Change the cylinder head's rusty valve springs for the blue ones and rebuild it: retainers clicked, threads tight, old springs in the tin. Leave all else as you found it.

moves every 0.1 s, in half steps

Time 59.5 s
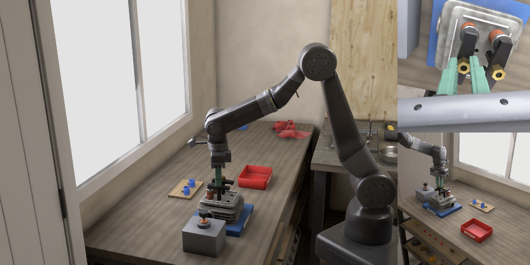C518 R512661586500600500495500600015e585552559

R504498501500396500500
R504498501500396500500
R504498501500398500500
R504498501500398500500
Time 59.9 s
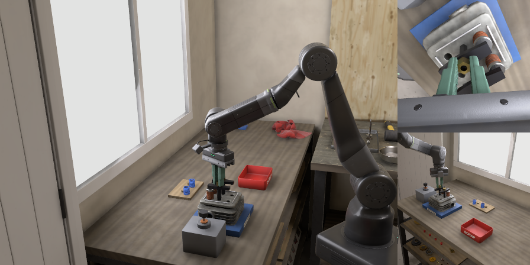C518 R512661586500600500433500574015e585552559

R504498501500396500500
R504498501500396500500
R504498501501396499500
R503498503501396499500
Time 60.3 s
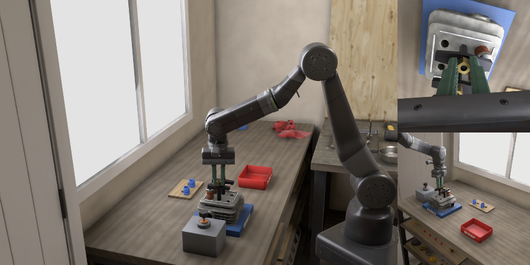C518 R512661586500600500400500496015e585552559

R503498503501396499500
R503498503500396500500
R503498503500396500500
R503498503500400500500
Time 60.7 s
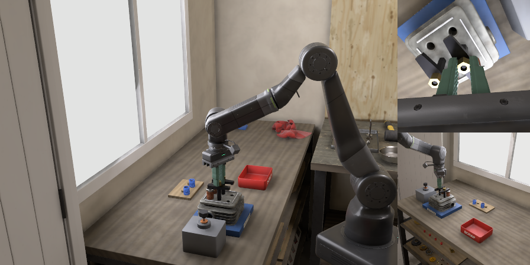C518 R512661586500600500425500434015e585552559

R501498501500420500500
R501498501500444500500
R501498501500472500500
hold
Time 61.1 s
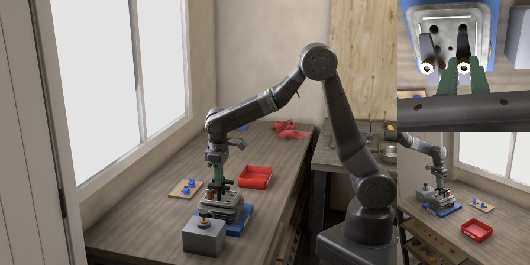C518 R512661586500600500469500405015e585552559

R501498501500498500500
hold
hold
R501498501500502500517
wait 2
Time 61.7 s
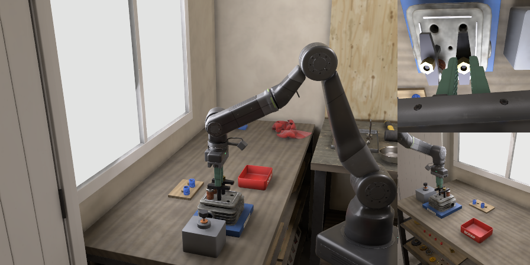C518 R512661586500600500470500405015e585552559

hold
hold
hold
R503498500500506500500
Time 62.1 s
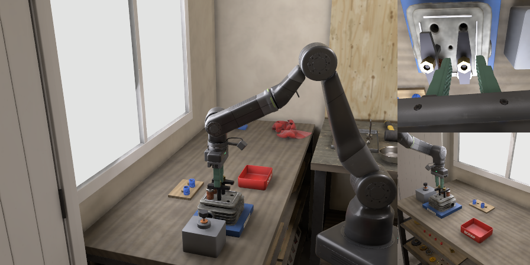C518 R512661586500600500469500405032e585552559

R503498500500544500500
R503498500500584500500
R503500500500604500500
R503500500500606500500
